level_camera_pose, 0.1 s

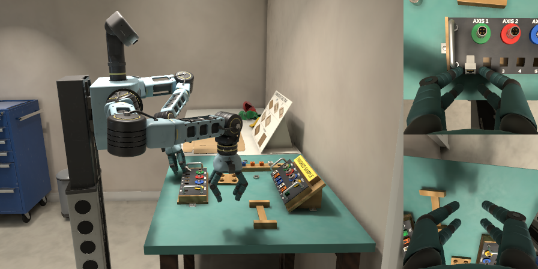R 67 450 964, 0 100 0, -100 0 -8, 38, tips 18 -27 131, 19 27 131, -19 26 131, -19 -26 131. L -105 514 1366, 25 97 0, -2 0 -100, 26, tips 19 21 131, 19 -21 131, -19 -21 131, -19 21 131. Base. Camera 561, -1 26 97, 100 3 0
R517612491500600500400500492038t500500500i500500500m500500500r500500500 L474628592525597500498500400026t500500500i500500500m500500500r500500500 B500500500

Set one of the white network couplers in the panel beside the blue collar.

Ri500501500 L474629592526597500498500400018t500495500i500504500m500504500r500496500
